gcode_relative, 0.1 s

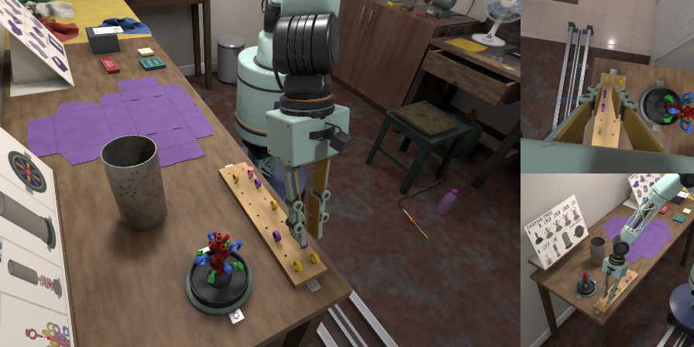R 763 -392 91, 32 -1 -95, -1 -100 1, 27. Base. Camera 1030 -699 579, -61 42 -67, 49 87 8

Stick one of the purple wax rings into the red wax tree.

G91 G1 X-0.5 Y0.2 Z-12.0
